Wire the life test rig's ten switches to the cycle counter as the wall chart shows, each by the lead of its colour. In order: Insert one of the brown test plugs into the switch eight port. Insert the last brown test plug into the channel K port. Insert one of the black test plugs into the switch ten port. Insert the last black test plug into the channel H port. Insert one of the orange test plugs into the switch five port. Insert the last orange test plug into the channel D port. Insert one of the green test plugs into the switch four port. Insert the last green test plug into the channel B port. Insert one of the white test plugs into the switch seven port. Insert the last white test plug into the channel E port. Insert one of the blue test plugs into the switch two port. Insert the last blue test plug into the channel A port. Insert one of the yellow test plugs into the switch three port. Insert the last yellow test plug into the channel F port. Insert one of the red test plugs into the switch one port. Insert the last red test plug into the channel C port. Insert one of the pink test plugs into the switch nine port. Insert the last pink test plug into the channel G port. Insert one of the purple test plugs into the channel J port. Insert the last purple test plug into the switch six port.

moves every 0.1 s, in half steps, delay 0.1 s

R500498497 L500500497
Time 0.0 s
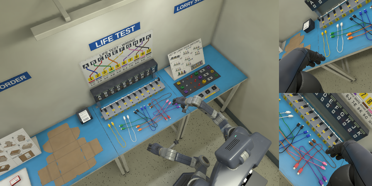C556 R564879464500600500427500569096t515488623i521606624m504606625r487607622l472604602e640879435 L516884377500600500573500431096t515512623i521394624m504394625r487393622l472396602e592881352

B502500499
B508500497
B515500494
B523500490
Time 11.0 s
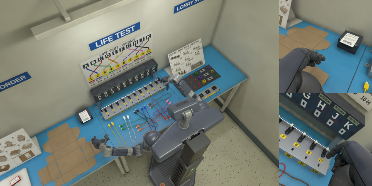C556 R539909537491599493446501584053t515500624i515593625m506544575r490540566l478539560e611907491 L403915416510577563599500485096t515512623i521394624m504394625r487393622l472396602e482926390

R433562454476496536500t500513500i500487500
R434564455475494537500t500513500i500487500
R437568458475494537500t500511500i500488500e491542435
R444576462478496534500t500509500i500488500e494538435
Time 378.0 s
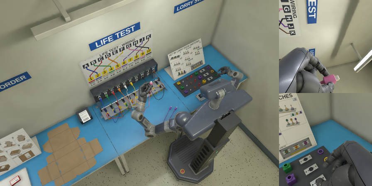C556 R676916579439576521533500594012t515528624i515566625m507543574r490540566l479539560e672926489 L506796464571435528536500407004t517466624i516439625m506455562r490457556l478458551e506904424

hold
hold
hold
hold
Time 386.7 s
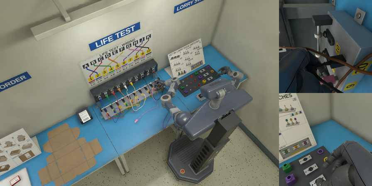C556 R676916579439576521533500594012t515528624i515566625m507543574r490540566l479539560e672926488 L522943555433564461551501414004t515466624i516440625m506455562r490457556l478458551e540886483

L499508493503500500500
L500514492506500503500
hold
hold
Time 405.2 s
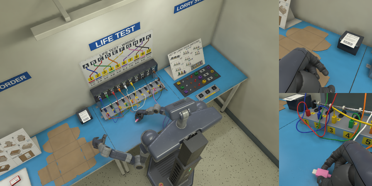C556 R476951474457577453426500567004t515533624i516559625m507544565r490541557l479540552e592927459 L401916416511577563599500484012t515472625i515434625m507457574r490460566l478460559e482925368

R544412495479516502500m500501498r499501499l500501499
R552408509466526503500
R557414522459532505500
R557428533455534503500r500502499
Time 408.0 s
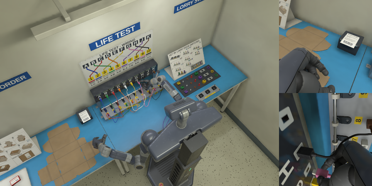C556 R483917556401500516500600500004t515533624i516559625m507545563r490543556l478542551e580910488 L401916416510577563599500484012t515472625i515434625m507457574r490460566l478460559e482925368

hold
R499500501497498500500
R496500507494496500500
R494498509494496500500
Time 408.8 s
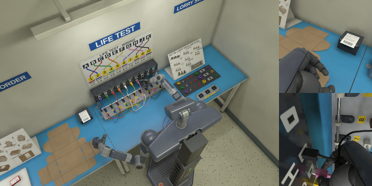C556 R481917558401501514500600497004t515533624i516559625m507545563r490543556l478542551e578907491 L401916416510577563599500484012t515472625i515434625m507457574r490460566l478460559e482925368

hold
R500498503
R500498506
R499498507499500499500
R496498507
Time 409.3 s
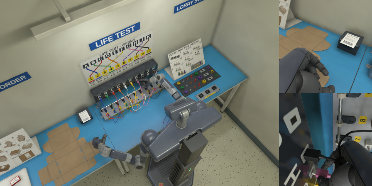C556 R481918559401501514500600496004t515533624i516559625m507545563r490543556l478542551e577906491 L401916416510577563599500484012t515472625i515434625m507457574r490460566l478460559e482925368

hold
R500496503
R500496503500500500500
hold
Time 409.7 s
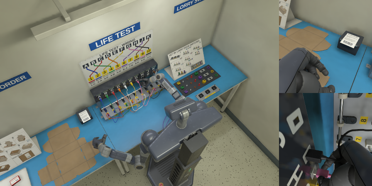C556 R481917560401502514501600496004t514533624i516559625m507545563r490543556l478542551e576905492 L401916416510577563599500484012t515472625i515434625m507457574r490460566l478460559e482925368

hold
R499496504499500499500
R496496507496500499500
R496496507496500499500
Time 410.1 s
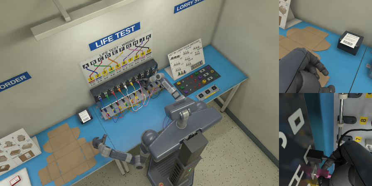C556 R481917560401503514502600494004t514533624i516559625m507545563r490543556l478542551e576904493 L401916416510577563599500484012t515472625i515434625m507457574r490460566l478460559e482925368

hold
hold
R497496503
Rt504517494i503482493
R493494504497502497500t505527489i505473487m500500501r500500501
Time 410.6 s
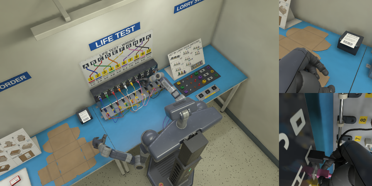C556 R480917561401504514502600493004t513533624i516559625m507545563r490543556l478542551e575903493 L401916416510577563599500484012t515472625i515434625m507457574r490460566l478460559e482925368

R490490507493502496500t506531486i507468484
R489488509490500493500t506531486
R486484514487500493500r500500499
R486484517489500494500i507467483m500500499
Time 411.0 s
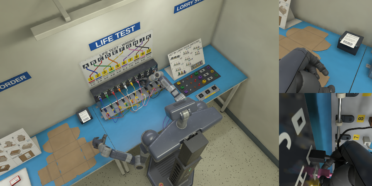C556 R480917561401508514506599487002t511536623i515560626m507545563r490543557l478542551e573900496 L401916416510577563599500484012t515472625i515434625m507457574r490460566l478460559e482925368

R485484516493502496500
R487486510
R489488509
R489488509503500503500
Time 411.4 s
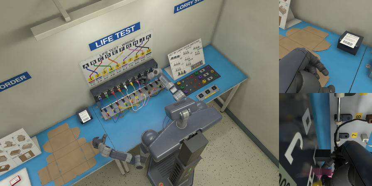C556 R479917563402514513511597480000t508538622i515561626m507545562r490543556l478542551e570894499 L401916416510577563599500484012t515472625i515434625m507457574r490460566l478460559e482925368

hold
Ri507464482
hold
hold
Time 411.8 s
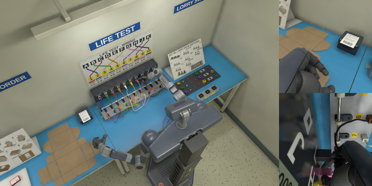C556 R479916563402513513511597480000t508538622i515562626m507545562r490543556l478542551e570893499 L401916416510577563599500484012t515472625i515434625m507457574r490460566l478460559e482925368

R493496504511502508500t509524490i506467484m500500501r500500501
R497500500521502513500t508511497i503481493m500498503r500499502l501498502
R500504497523502514500t507496501i500498498m499499507r500498505l501498505
R503506497520500514500t505491502i499504499m499499510r500498509l501498508
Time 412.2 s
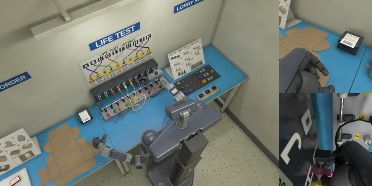C556 R479917563401508514506599487001t510537622i516562626m507544563r490543557l478541551e572898497 L401916416510577563599500484012t515472625i515434625m507457574r490460566l478460559e482925368

R503504497514500508500t505492502i499505500l500499506
Rt503493501i499505500
Ri500502500l500500501
Rt502497500m500501501l500500501
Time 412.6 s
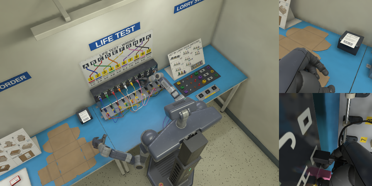C556 R479918563401501515500600497011t514528624i515566625m506543573r490541565l479539559e574903493 L400916416510577563599500484012t515472625i515434625m507457574r490460566l478460559e482925368

Ri500499500
Rr500499501
R504498499t501500500
R516498498t501501500
R530498495t500502500
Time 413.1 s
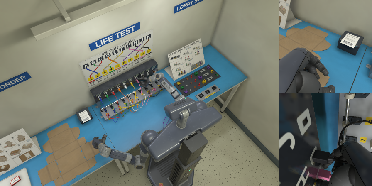C556 R479917562401501515500600497014t516525624i515566625m506544574r490540566l479539560e575904493 L401916416510577563599500484012t515472625i515434625m507457574r490460566l478460559e482925368

R545496485t499502500
R556496468
R562492443e549546461
R563490422
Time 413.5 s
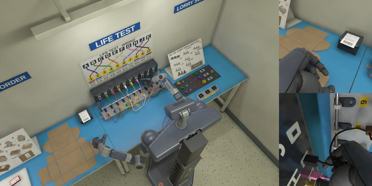C556 R488917559401501515500600497012t515527624i515566625m506544574r490540567l479539560e581909489 L401916416511577563599500484012t515472625i515434625m507457574r490460566l478460559e482925368

R561494409503498497500
R561498409508494494500
R576498431515492490500
R594498458522488483500
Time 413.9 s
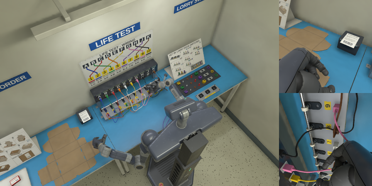C556 R502916540401503514503600500012t515528624i515566625m506544574r490540567l479539560e591921475 L401916416510577563599500484012t515472625i515434625m507457574r490460566l478460559e482925368

R606498481528486477500
R612498495532484476500
R612496503535484473500
R610496505538482470500e532504490
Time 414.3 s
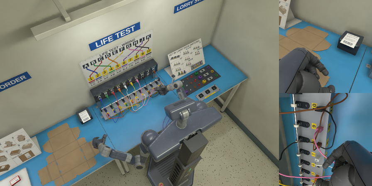C556 R525916534402517507518596521012t515528624i515566625m506544574r490540567l479539560e597925466 L401916416511577563599500484012t515472625i515434625m507457574r490460566l478460559e482925368

R610496507539480468500e532502490
R609496512541482470500e525502486
R608494513542482468500
R609494512542482466500
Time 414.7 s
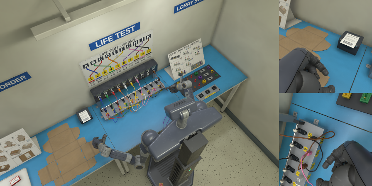C556 R549916536407538502533579551012t515528624i515566625m506544574r490540567l479539560e604926463 L401916416510577563599500484012t515472625i515434625m507457574r490460566l478460559e482925368

R608496513541482467500
R606496512541482470500
R606496512541482470500
R608496510538482470500
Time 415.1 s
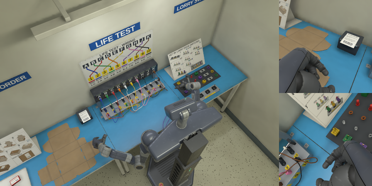C556 R573916539419558505540549577012t515528624i515566625m506544574r490540567l479539560e607927458 L401916416510577563599500484012t515472625i515434625m507457574r490460566l478460559e482925368

R609496512536484471500
R608498513534486474500e517500483
R601498512527488479500
R592498509522490483500
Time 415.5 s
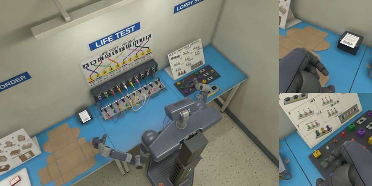C556 R598916542432572514537517591012t515528624i515566625m506544574r490540567l479539560e610927454 L401916416510577563599500484012t515472625i515434625m507457574r490460566l478460559e482925368

R574500508517494489500
R552500504511496491500
R527498501
R508498500
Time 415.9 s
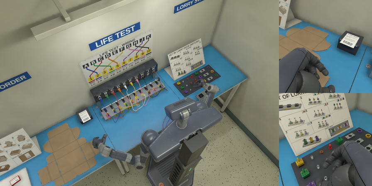C556 R615916544439576520532501595012t515528624i515566625m506544574r490540567l479539560e613926454 L401916417510577563599500484012t515472625i515434625m507457574r490460566l478460559e482925368

hold
hold
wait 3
R500500497
hold
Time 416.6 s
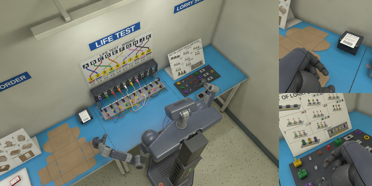C556 R616916544439577521532500595012t515528624i515566625m506544574r490540567l479539560e614926454 L401916417510577563599500484012t515472625i515434625m507457574r490460566l478460559e482925368

hold
hold
B500497500
B500489500
R503500500 B500477500
